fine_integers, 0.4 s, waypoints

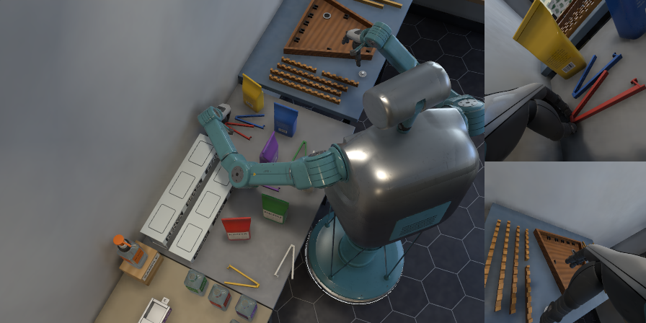R 552 -116 233, 0 0 -100, 100 0 0, 96, tips 15 -12 123, 21 106 124, 4 106 125. L 569 417 16, 6 6 -100, -78 63 -1, 10, tips 15 -32 125, 21 -62 126, 4 -53 126. Base. Camera -441 585 1641, 44 -10 -89, -33 -94 -6
55159,-11569,23308,22206,22220,0,9600,1502,-1201,12308,2122,10563,12425,403,10632,12533,56881,41716,1591,-13240,27585,505,1006,1508,-3220,12463,2113,-6169,12600,430,-5283,12554,0,0,0

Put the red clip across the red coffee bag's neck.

55190,-11540,23285,22205,22220,-8,9600,1500,-1198,12309,2123,10560,12426,403,10630,12534,56302,42011,2903,-13246,27616,603,0,1680,-5071,11870,2025,-4789,12172,431,-5025,12291,-5,-16,2
